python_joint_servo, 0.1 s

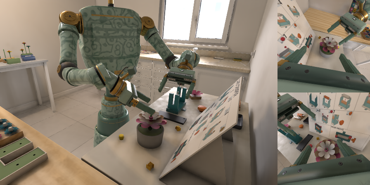R joints 45 12 -26 69 -132 78 -75, 604 -53 1016, 30 78 -55, 93 -37 -1, 85. L joints 41 22 -30 86 -132 73 -56, 584 79 1040, 41 -73 -55, -87 -49 1, 110. Torso joints 422. Base. Camera 1053 -338 1281, -82 44 -38, 46 89 2
right.servo_j([0.786, 0.217, -0.448, 1.209, -2.302, 1.370, -1.316])
right.gripper.move(0.085)
left.servo_j([0.716, 0.377, -0.517, 1.497, -2.310, 1.266, -0.982])
left.gripper.move(0.110)
torso.move(0.422)
base.move(0.000, 0.000, 0.000)

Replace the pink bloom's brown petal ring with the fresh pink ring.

right.servo_j([0.791, 0.185, -0.453, 1.144, -2.295, 1.330, -1.344])
base.move(0.000, 0.000, -0.001)
